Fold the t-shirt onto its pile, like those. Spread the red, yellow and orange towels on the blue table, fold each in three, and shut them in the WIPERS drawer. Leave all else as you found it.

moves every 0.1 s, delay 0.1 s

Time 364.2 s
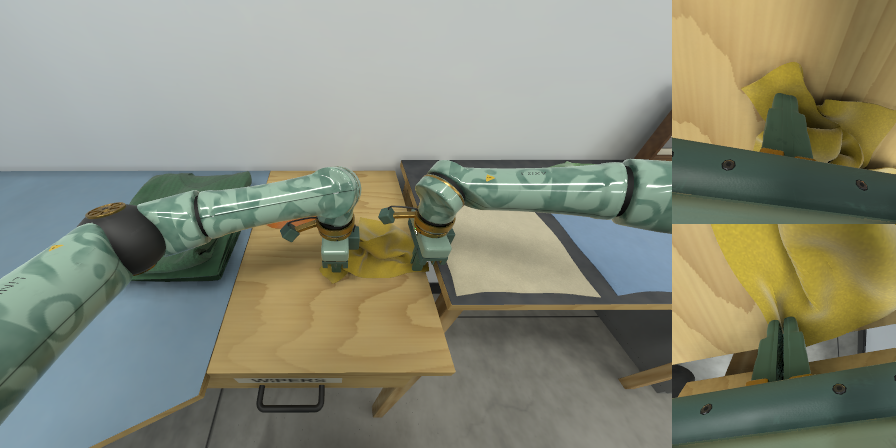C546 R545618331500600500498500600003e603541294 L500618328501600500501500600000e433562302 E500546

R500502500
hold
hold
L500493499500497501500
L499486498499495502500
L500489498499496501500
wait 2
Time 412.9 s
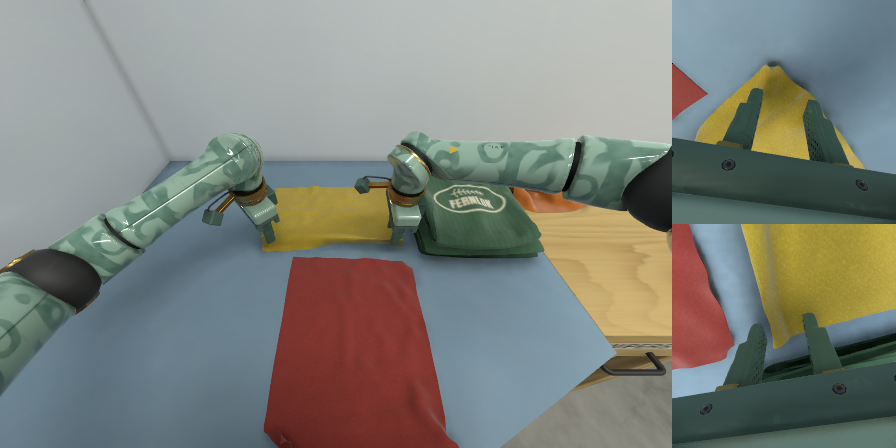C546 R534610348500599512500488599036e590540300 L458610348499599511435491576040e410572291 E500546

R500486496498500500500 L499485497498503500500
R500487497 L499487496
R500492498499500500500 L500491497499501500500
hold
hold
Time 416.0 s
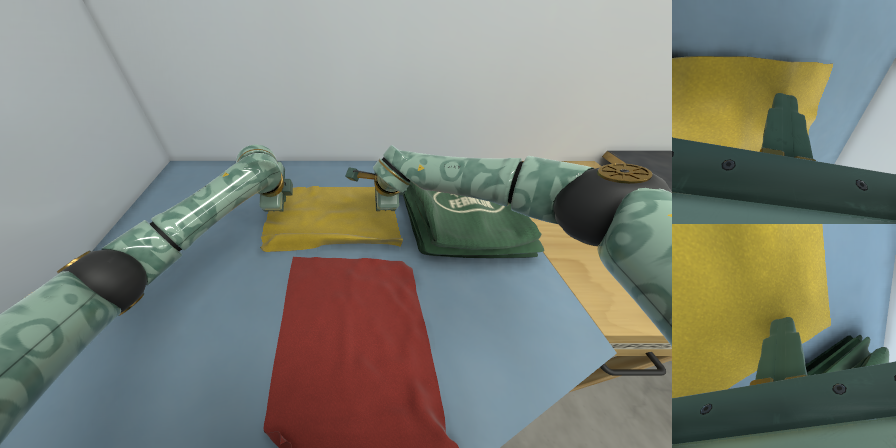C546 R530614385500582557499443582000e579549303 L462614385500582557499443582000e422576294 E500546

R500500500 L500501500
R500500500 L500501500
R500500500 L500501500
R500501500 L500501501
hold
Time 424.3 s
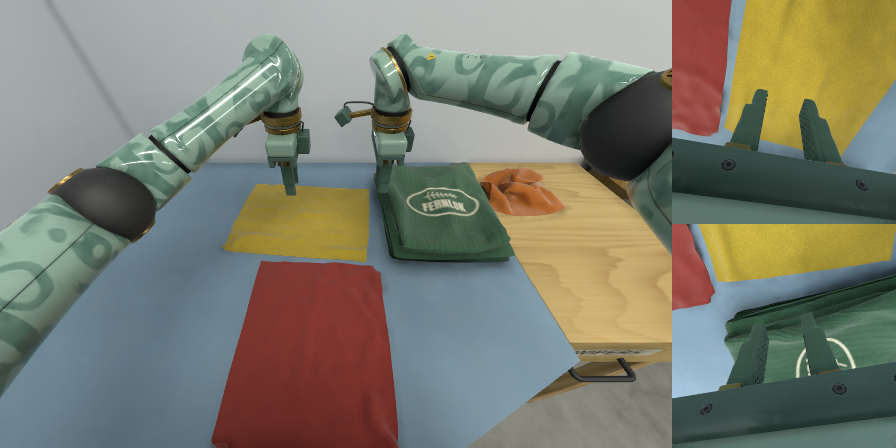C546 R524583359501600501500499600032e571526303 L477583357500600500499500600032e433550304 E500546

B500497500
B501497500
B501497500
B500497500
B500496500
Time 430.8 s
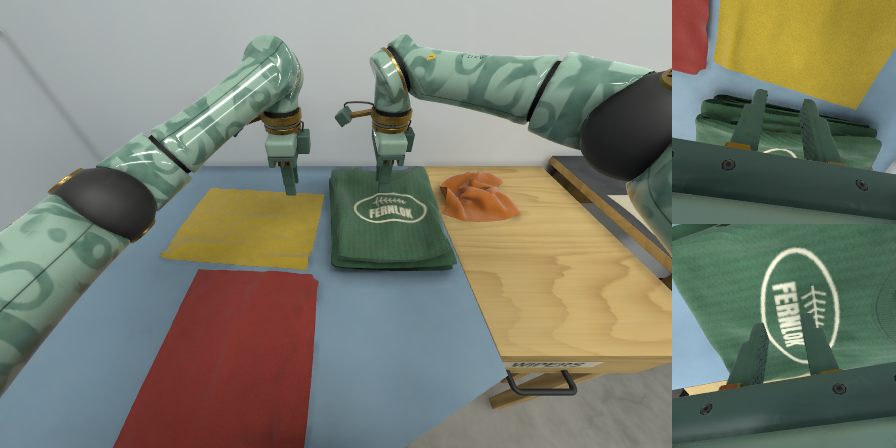C546 R524583359500600501500499600032e571526303 L476583357500600500499500600032e433550304 E500546

B503480500
B505470499
B506461500
B508454500
B509447500
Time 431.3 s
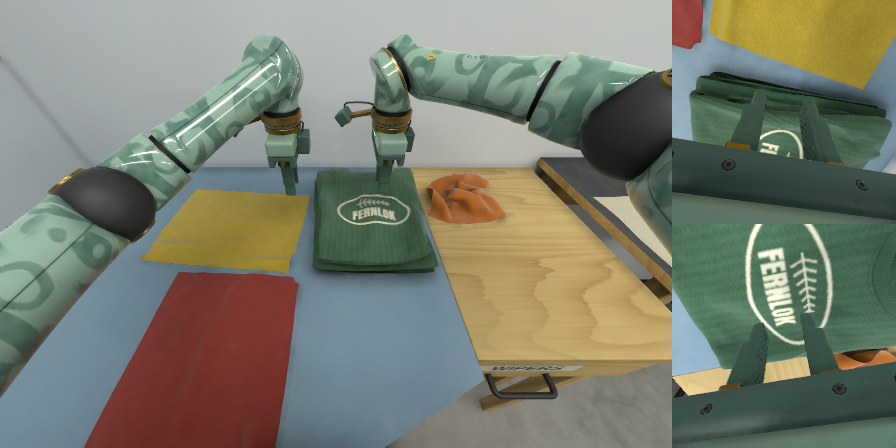C546 R524583359501600501500499600032e571526303 L477583357500600500499500600032e434550304 E500546

B510441500
B510436500
B511433500
B511432500
B511433500
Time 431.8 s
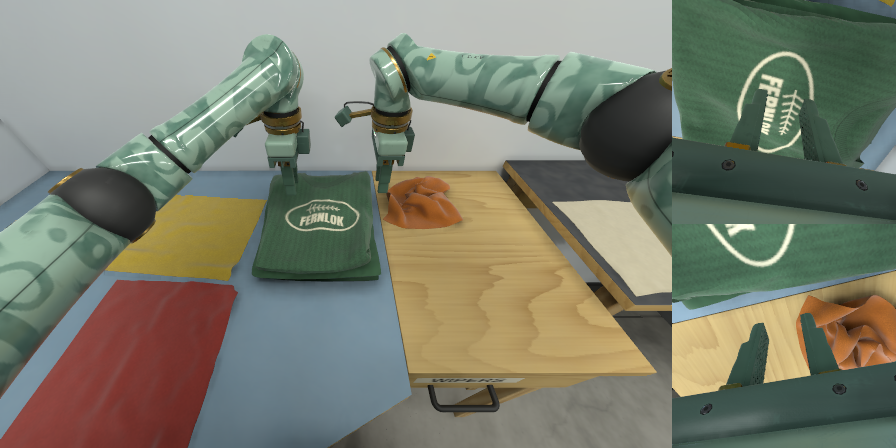C546 R524583359501600501500499600032e571526304 L477583357500600500499500600032e433550304 E500546

B511434500
B510437499
B509441499
B509448500
B508455500
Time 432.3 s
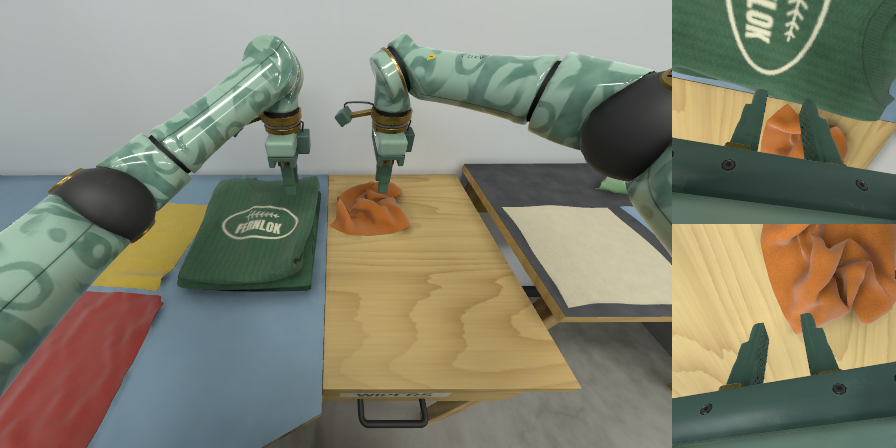C546 R524583359500600501500499600032e571526303 L476583357500600500499500600032e433550304 E500546

B506463500
B504472500
B503481500
B502491500
hold
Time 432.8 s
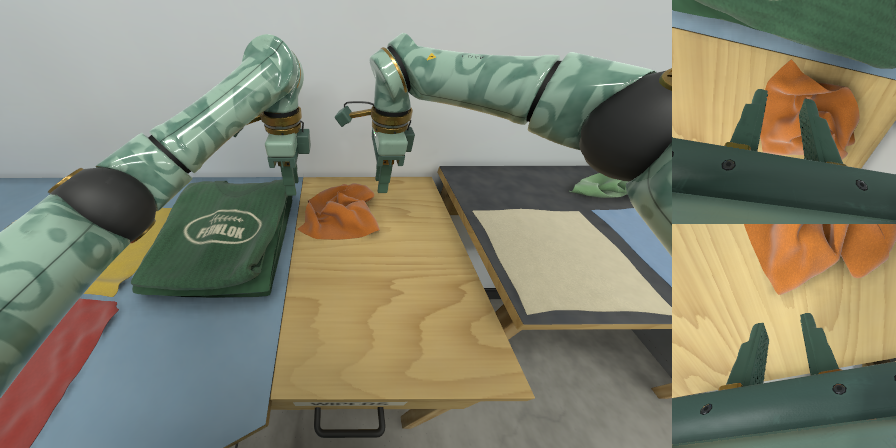C546 R524583359500600501500499600032e571526303 L476583357500600500499500600032e433550304 E500546

hold
hold
hold
hold
hold
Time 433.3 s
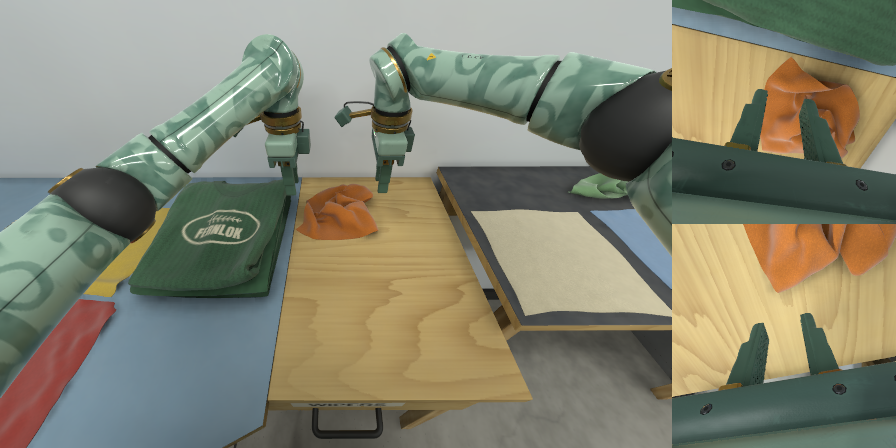C546 R524583359500600501500499600032e571526303 L476583357500600500499500600032e433550304 E500546

R504499495 L501507500500499500520
R509499490 L502516501500498500500
R514499485 L503525501500496500500
R518499480 L503531502500495500500
R522499476499499500500 L503535502501494500500
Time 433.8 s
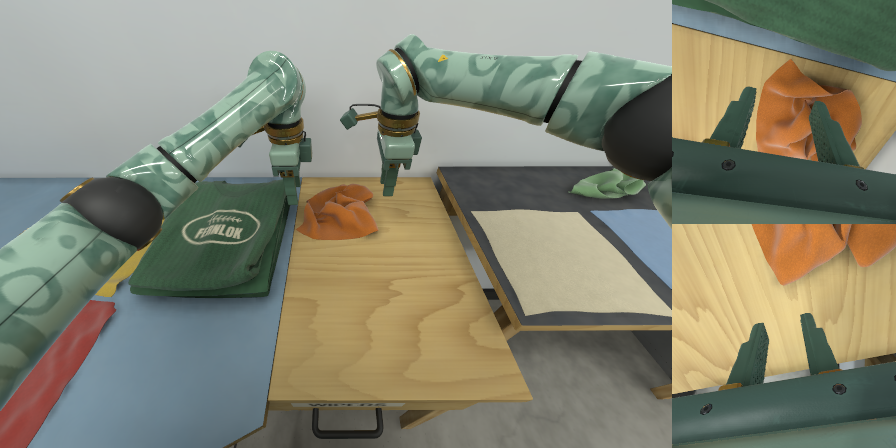C546 R528583355500600501500499600032e577525302 L477589358500600499496501600052e434554304 E500546

R525500473 L503536502501493500500
R527500472 L502535502501494500500
R528500471499500501500 L502533502500496500500
R526501472 L501528501500497500500
R524502475 L501523501501497500500
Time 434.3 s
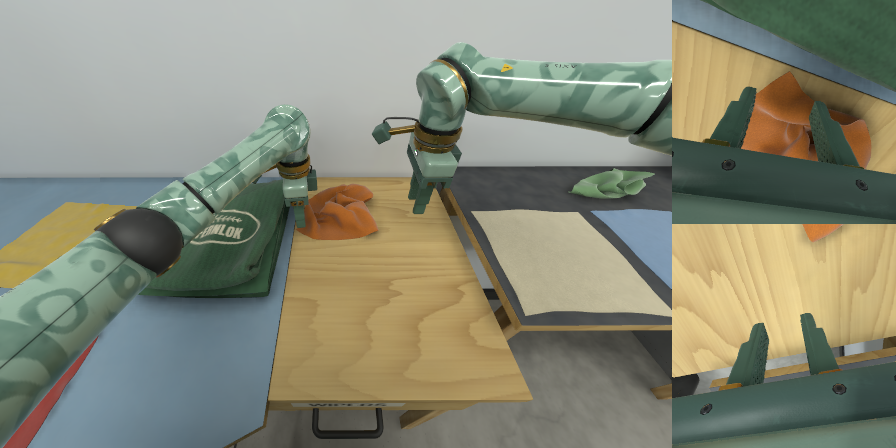C546 R541583342500600501499499600032e597524295 L479608359500600499486500599052e438565301 E500546

R519502481 L500517501501497500500
R514502486 L500511500
R507501492 L500505500
hold
R500499499
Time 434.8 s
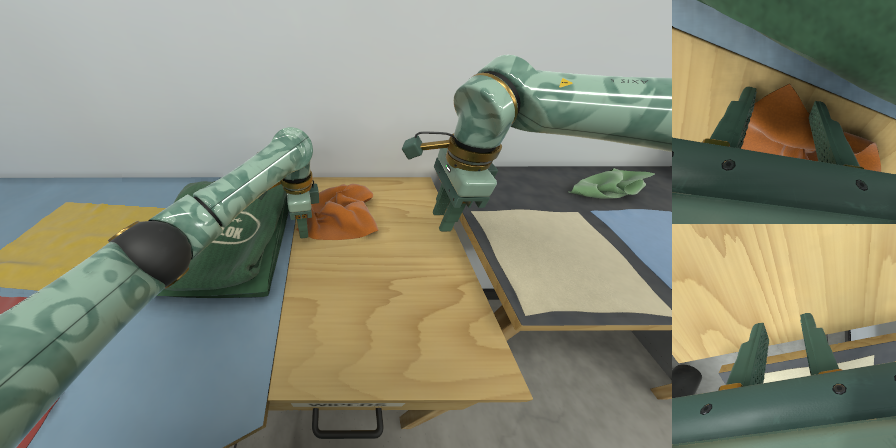C546 R550584333500600501499499600032e607525288 L479617360500600500482500598052e439568300 E500546

hold
hold
L500501499
L500502499
L500502500
L500502500
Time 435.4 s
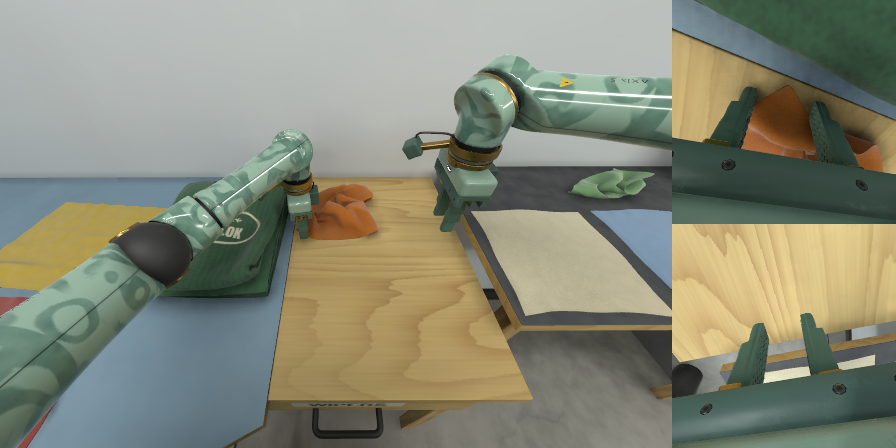C546 R550584333500600500499500600032e608525288 L479618360500600500482500598052e439569300 E500546

L500502499
L500503499
hold
hold
hold
L500503499499500500490
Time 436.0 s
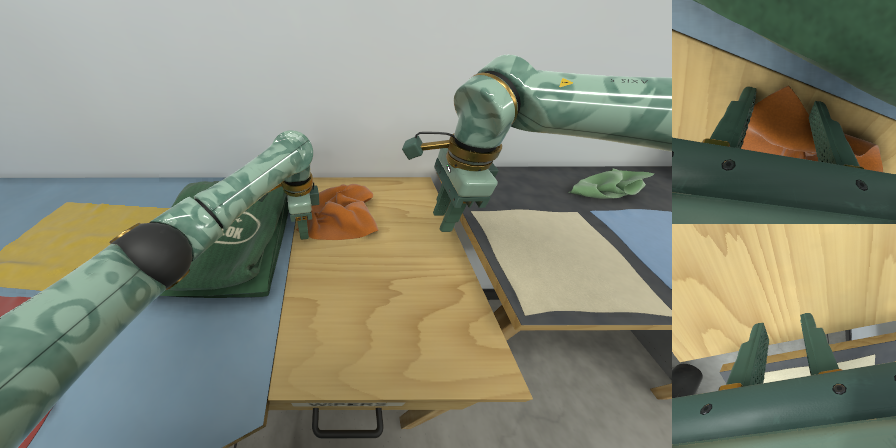C546 R550584333500600500499500600032e607525289 L479618360500600501482499598052e439569300 E500546

L500503499500500500490
L500502499500500500490
L500502499499500500490
L500502500499500500490
L500503500500500500490
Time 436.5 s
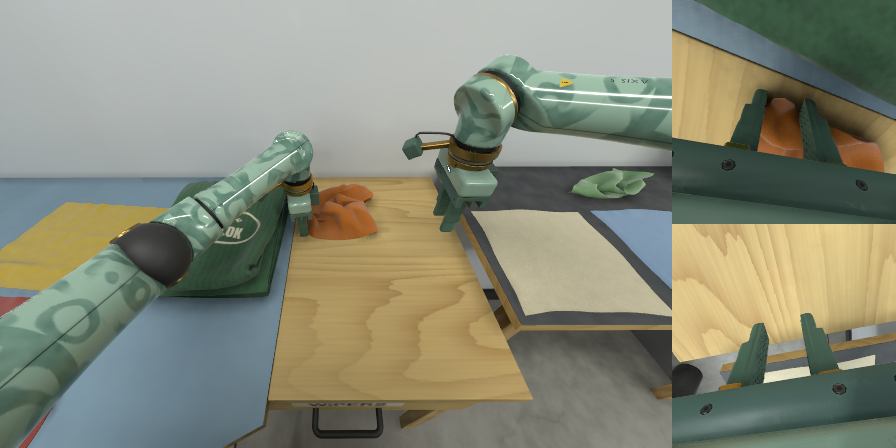C546 R550584333500600500499500600032e607525289 L479618360500600500482500598032e439569300 E500546

L500502499500500500490
L499502499500500500490
L499502499500500500490
L499503499499500501490
hold
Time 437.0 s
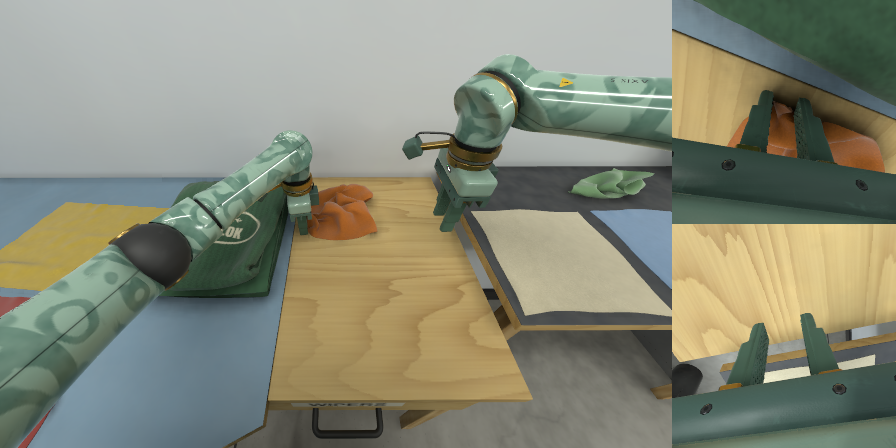C546 R550584333500600500499500600032e607525289 L479618360501600501482499598022e439569300 E500546

L500502499
L500502499500499500494
L500502499500499500494
L499502499500500500495
hold
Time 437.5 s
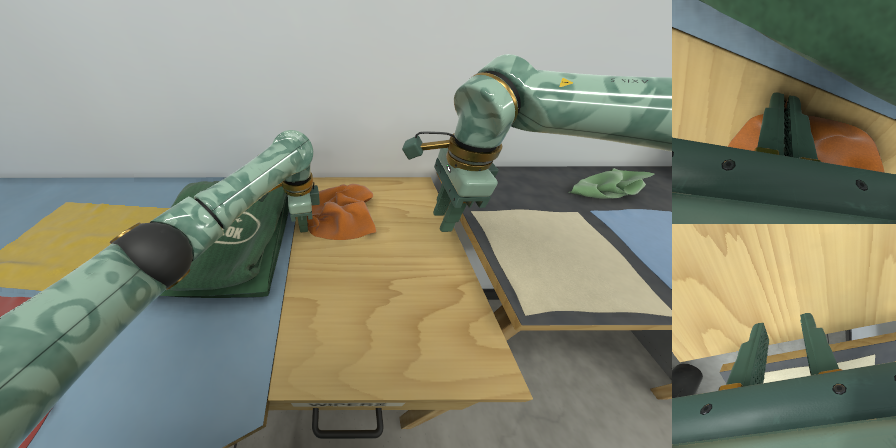C546 R550584333500600500499500600032e607525289 L479618360500600500482500598002e439569300 E500546

hold
L499503500
hold
hold
L499502499
hold
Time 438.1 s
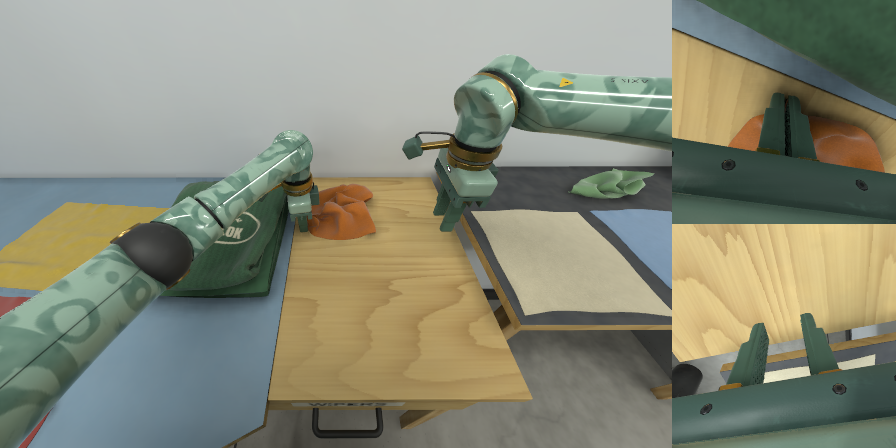C546 R550584333500600500499500600032e607525289 L479618360500600500482500598002e439569300 E500546

hold
L499503499
hold
hold
hold
L499502500
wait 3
L499503499
hold
hold
